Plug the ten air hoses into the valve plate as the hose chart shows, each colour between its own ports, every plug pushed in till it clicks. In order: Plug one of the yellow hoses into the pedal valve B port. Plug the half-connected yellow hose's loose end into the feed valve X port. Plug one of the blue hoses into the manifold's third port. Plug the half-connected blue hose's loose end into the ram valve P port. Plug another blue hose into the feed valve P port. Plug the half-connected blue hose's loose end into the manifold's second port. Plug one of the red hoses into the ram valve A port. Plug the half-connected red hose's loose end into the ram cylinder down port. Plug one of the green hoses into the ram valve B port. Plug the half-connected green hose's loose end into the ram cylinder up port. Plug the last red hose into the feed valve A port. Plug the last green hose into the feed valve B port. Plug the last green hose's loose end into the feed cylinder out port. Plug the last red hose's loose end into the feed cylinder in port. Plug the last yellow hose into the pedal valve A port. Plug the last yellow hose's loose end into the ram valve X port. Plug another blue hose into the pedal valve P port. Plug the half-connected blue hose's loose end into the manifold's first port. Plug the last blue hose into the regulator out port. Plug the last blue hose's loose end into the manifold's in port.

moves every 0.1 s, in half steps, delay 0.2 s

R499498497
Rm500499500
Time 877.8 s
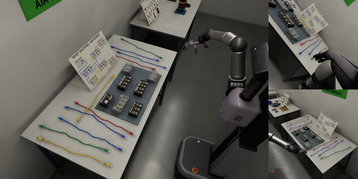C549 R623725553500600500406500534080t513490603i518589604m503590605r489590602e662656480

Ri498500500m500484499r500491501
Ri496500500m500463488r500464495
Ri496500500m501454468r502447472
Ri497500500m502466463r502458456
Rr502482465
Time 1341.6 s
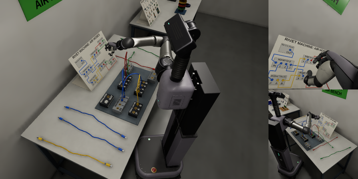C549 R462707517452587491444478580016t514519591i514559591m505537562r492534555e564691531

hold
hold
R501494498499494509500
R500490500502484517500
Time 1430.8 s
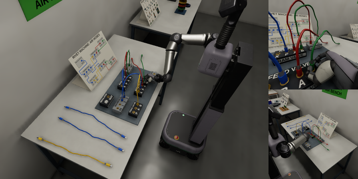C549 R531766504428566479469496595002t519529590i515550592m505537553r492536547e586693545

hold
hold
R501510498499500497500t499514492i503485492
R500502500500500500500t499500500i500499500
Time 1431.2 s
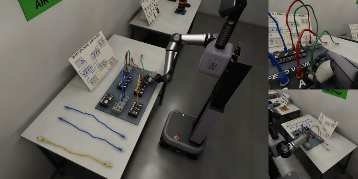C549 R531766504428566479469496595002t519529590i515550592m505537553r492536547e586693545

R500498500t500498500i500501500
R503496499t500497500i500503500
R516494505t500496500i500504500
R531492506502500501500t498492500i499508500m500499502r500499502
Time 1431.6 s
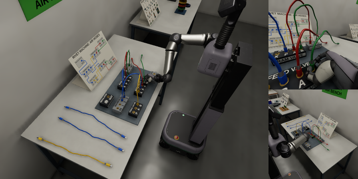C549 R530766504428566479469496595005t520527590i515551592m505537553r492536547e586693545

R550492501508500502500t496493501m500500505r500499504
R565490492516500505500t496496500m500499506r500499505
R571490481521500508500t497499500m500500505r500499505
R572490475524500510500m500500505r500499504
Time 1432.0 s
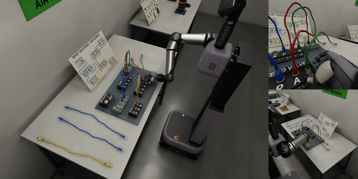C549 R537764504427566481469493595015t516520591i514559592m505537557r492535551e586692546

R563490474524500510500t499500500
R553492480521500508500t499500500
R533496487514500504500r500500501
R518498492
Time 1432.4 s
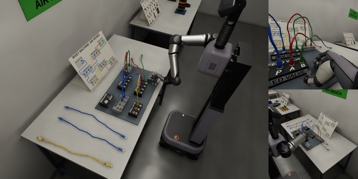C549 R548763501424564490469479593015t515520591i514559592m505537562r492534555e585693538

hold
hold
hold
R500482512501498498500e500488521
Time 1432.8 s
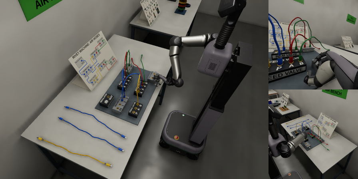C549 R550762500424564492469476592015t514520591i514559592m505537562r492534556e585693537

R499466530504494493500
R500456560511486485500
R499458585519478479500
R499468606524470475500
R496478618528464472500
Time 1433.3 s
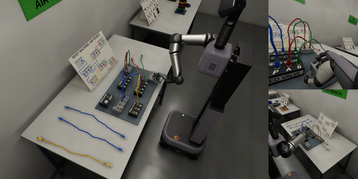C549 R550757508429570490462473588015t514520591i514559592m505537562r492534556e586685546

R495486624529462473500
R494492626529462473500
R490494624529464473500
R488496625531464474500
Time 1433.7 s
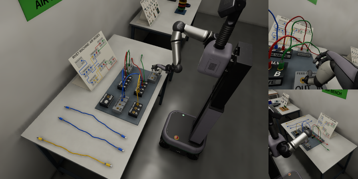C549 R550755525441580489443468575015t514520591i514559592m505537562r492534556e593669560

R483496624534466473500
R480496625536468474500
R475496622537470473500
R473496618538472471500
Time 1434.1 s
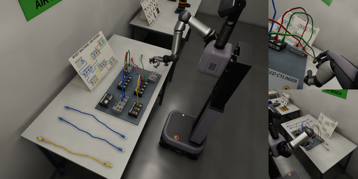C549 R547755549457590495422466553015t514520591i514559592m505537562r492534556e602657568

R468496615540474468500
R465496612542478467500
R461496607543480465500
R459498603543482462500
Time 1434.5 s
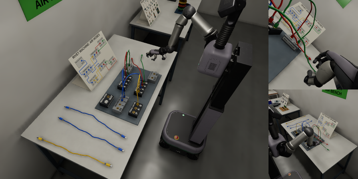C549 R544755567471595508411470535015t514520591i514559592m505537562r492534556e605652568

R455500597541482461500
R455502589541482461500
R456508576537484464500
R458514564531486467500
